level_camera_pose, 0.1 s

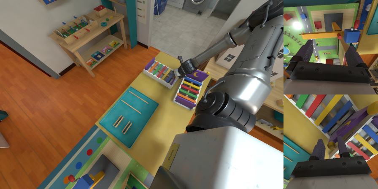R 274 621 470, -11 94 33, 95 0 31, 38. L -368 467 -279, -4 100 9, 76 -2 65, 94. Base. Head -57 64. Camera 795, 0 90 43, 100 0 0
R569655367489594533595500531038 L408617180496600509576498565094 B500500500 E500500

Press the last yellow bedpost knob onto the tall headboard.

R570648365 E501500
